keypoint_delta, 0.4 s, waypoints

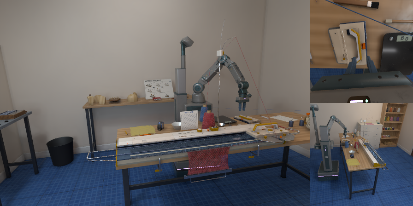R 786 426 1590, 0 100 0, -96 0 -28, 30. Base. Camera 528, -1 20 98, 100 4 0

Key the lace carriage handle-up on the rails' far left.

R522565481484504496484496496
